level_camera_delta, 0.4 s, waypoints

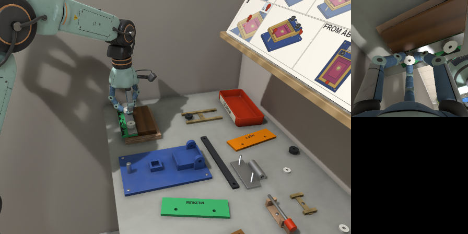R -159 473 810, 1 100 0, -58 1 -81, 20, tips 0 -18 146, 16 9 146, -16 9 146. Base. Camera 523, 0 53 85, 100 0 0

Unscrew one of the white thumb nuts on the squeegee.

R500500500500501500503t500497500i502501500m498501500 B500500500
